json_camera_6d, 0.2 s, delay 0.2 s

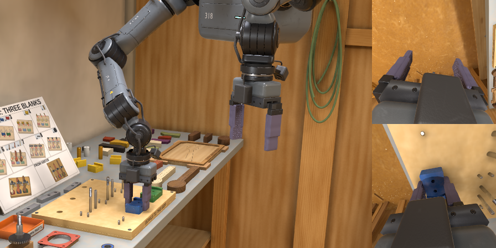R -139 228 1525, -4 98 21, -95 -11 30, 43. L 138 30 1106, -4 98 22, -59 -20 78, 94. Base. Camera 1456, 4 -98 -22
{"right": {"position": [-0.139, 0.228, 1.525], "rotation": [-0.320, 0.186, -0.929, -0.946, -0.108, 0.304], "gripper": 0.043}, "left": {"position": [0.138, 0.030, 1.106], "rotation": [-0.808, 0.096, -0.582, -0.588, -0.196, 0.784], "gripper": 0.094}, "base": [0.000, 0.000, 0.000]}

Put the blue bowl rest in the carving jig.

{"right": {"position": [-0.139, 0.229, 1.525], "rotation": [-0.316, 0.187, -0.930, -0.948, -0.106, 0.301], "gripper": 0.058}, "left": {"position": [0.138, 0.030, 1.106], "rotation": [-0.808, 0.096, -0.582, -0.588, -0.196, 0.784], "gripper": 0.094}, "base": [0.000, 0.000, 0.000]}
